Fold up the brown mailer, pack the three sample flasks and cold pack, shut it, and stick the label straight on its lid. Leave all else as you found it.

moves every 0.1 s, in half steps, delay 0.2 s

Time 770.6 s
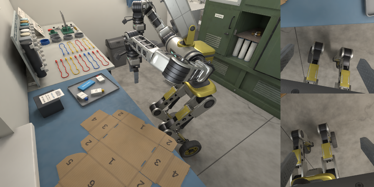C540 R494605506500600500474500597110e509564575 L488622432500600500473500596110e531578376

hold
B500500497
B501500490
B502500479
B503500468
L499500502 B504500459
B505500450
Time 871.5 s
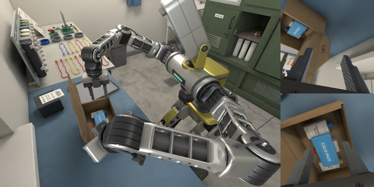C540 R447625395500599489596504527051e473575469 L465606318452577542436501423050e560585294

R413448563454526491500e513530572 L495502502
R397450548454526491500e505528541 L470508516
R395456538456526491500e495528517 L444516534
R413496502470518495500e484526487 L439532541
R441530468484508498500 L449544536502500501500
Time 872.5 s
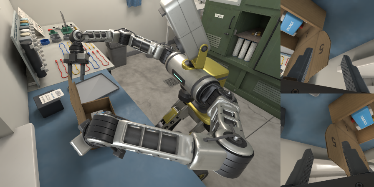C540 R416613413497577436600498494051e472588492 L452613327452577542436502423050e549586298

R500500500
R499514487 L490516509
R499544465499500502500 L471544525
R497564452499502502500 L460564536
R496562451499502502500 L462562537499500502500
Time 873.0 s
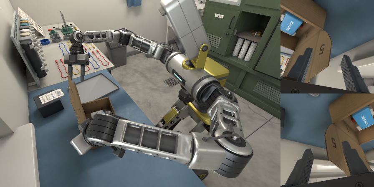C540 R416616411497577436600499493051e472588492 L450616328452577542436501424050e548586298

R497544463499502502460 L473544526499500504460
R500522483499502502460 L487520512499500502460
R501504496500500500460 L497504501500500500467
R499500502500500500486
hold
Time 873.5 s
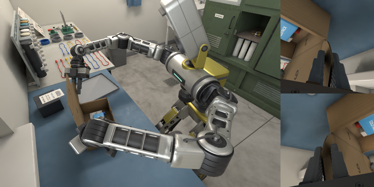C540 R416627401495576436600500492004e469593488 L443627335451576542435500424009e541590301

L501500496
R509500506500512500500 L510500502500488500500
R528500506499532502500 L526500515499468502500e541466488
R540500507499546502500 L534500524499454502500
R538500502499548502500e529454535 L528500526499450502500
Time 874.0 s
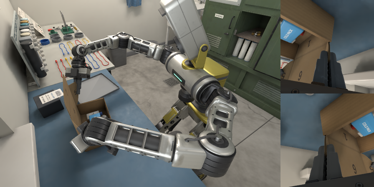C540 R417627401491576436599501486003e470592489 L444627336448576539440500420002e542590300

R528500494500548500500 L517500524500452500500
R525500491498548499500 L510500523502452501500
R522500487498546499500 L506500522502452501500
R517500485498546499500 L503500520502454501500
R515500484498546499500 L501500520502454501500
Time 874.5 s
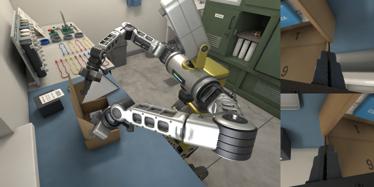C540 R425627402461575446582502443003e477581497 L450627342434575511482498402002e549576302

R512500485498546499500 L499502519502452501500
R512502485497548501500 L499502519502452501500
R510502485497548501500 L497502518501452503500
R511506489493542506500 L500506515499458508500
R513510494488532519500 L506512513494468521500e468496533
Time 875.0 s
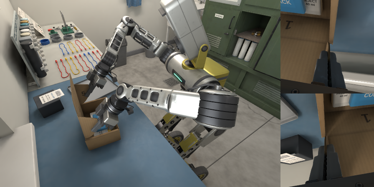C540 R428628398440573467549501413003e478570486 L450628347434573481527500404002e542566314

R513516501486520531500 L509516510489482532500e473512515
R511520504485508539500 L511520504485494539500
R510522506483498543500e482526491 L512522503481502542500
R510522508485494544500e477536489 L513522501480504541500
R509516506489496534500e479534488 L510516502483504532500
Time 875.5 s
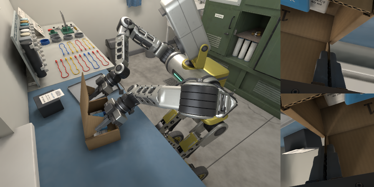C540 R432631398418550471532498405003e477569478 L452631349422550463544502410002e534565321

R503506503493498517500 L506508502492502516500
R500500500
hold
hold
L500498500500500500518
hold
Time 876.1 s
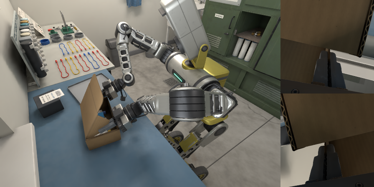C540 R433634399411531465536498407003e473575476 L454634350413531462541502409002e528570323

L500500500
hold
L519494507502500494500
L552480520507500483500
L570456530501510470513e567442488
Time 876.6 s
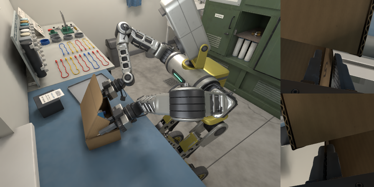C540 R433634399412532466536498407003e473575476 L454634350413532462541502409020e528570323

L566432534490530460500e600426486
L548420536481544456520e612434484
L528420532475550460500
L512424529473552464512
L505426526473552466500e543496484
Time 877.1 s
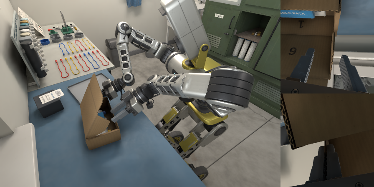C540 R433634399412531465536498407003e473575476 L469618358421556477517484403045e548556319

L504428523473552466500e506520472
L495432517472554463508e467536474
L478440513470556456500e438528499
L462448509471554454505
L453456505472550457500
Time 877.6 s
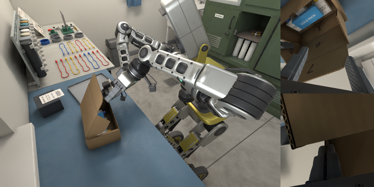C540 R433634399412531466536498407003e473575476 L469598364437577496462464415065e555557314

L450462502475546460505
L449472497481538467500
L452482496484528474500
L455486495486522480500
L455486495486522482500
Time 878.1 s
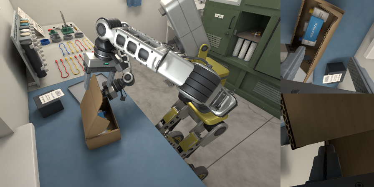C540 R433634399412532466536498407003e473574476 L457588365469595497419472448075e534558329

L455502493489518485500
L455534495
L473556498499502497500
L512556507503500493500
L539554515506500490500
